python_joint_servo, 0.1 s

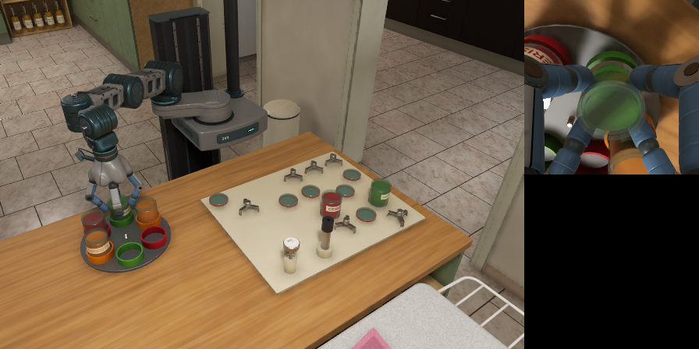R joints 113 -65 68 22 -68 90 -56, 377 -478 68, 0 0 -100, 24 97 0, 51, tips 0 -35 156, 35 0 157, 0 35 156, -35 0 156. Torso joints 579. Base. Camera 1382 -676 847, -67 46 -58, 56 83 0
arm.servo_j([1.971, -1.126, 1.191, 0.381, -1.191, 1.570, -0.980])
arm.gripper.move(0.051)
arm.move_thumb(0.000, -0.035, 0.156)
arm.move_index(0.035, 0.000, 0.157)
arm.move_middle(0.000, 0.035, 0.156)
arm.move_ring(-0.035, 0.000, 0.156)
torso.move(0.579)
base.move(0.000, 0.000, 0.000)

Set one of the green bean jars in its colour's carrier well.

arm.servo_j([1.971, -1.127, 1.193, 0.378, -1.191, 1.570, -0.979])
arm.gripper.move(0.039)
arm.move_thumb(0.000, -0.036, 0.156)
arm.move_index(0.036, 0.000, 0.157)
arm.move_middle(0.000, 0.036, 0.156)
arm.move_ring(-0.036, 0.000, 0.156)
